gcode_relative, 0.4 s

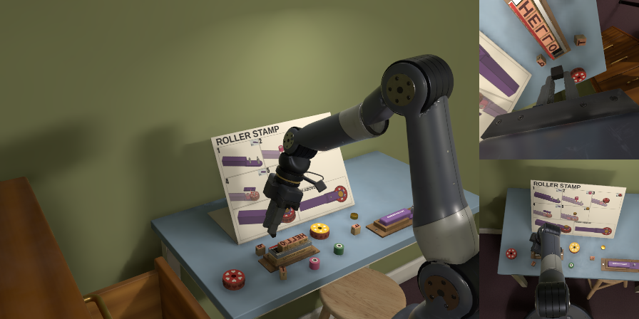R 500 -24 109, 15 32 -94, -84 54 5, 20. Base. Camera -54 778 743, 57 -70 -42, -78 -63 0

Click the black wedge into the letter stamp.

G91 G1 X-14.0 Y-7.7 Z-17.1 A3.1 B-3.8 C10.9 S0.0
